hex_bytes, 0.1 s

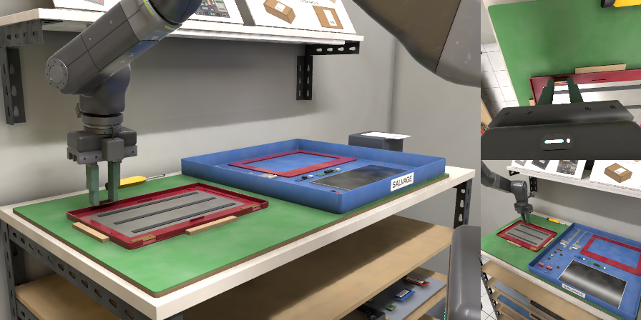R -249 226 806, -7 100 7, 71 0 70, 27. Base. Camera 1064, 0 20 98, 100 0 0

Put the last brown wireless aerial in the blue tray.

7FE7FE7EF800800800FFF800800800
